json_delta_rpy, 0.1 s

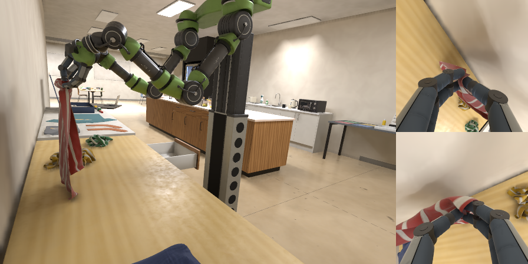R 744 -137 1282, 62 13 -78, -23 -92 -33, 0, tips 0 -5 143, 12 8 146, -12 7 146. L 748 148 1283, 42 -17 -89, 67 -60 43, 0, tips 0 4 145, 12 -4 146, -12 -4 148. Base. Camera 784 1032 1309, -54 -81 -21, -84 54 7

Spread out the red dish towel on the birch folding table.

{}
